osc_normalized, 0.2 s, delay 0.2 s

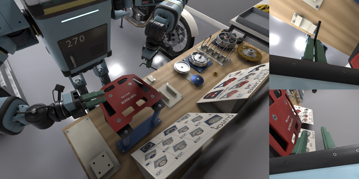R 438 -119 317, 26 96 0, 0 0 100, 35. L 356 215 213, 0 0 -100, 29 -96 0, 5. Base. Camera 717 -216 771, -42 39 -82, 63 77 5

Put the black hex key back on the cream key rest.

[0.000, 0.000, 0.000, 0.000, 0.000, 0.000, 0.36, -0.070, 0.050, -0.274, -0.002, 0.000, 0.553, 1.00, 0.000, 0.000, 0.000]
